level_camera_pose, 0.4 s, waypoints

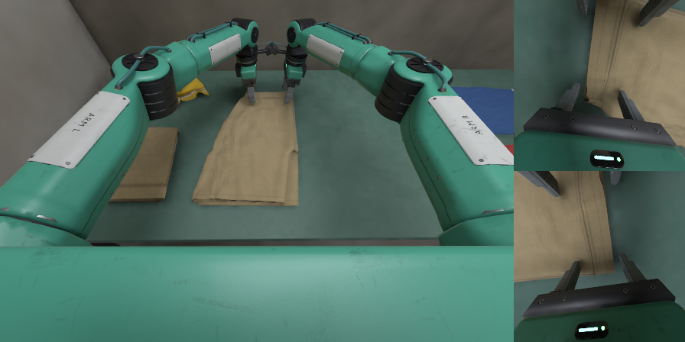R 112 513 673, -12 99 -1, -1 1 100, 76. L -16 511 672, 12 99 0, 0 0 -100, 74. Base. Head 0 58. Camera 1346, 0 85 53, 100 0 0
R528628418488599499499501600076 L496628418512599500500500400074 B500500500 E500500

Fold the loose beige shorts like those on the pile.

R528632418488599494498506600076 L496632418512599495499495400074
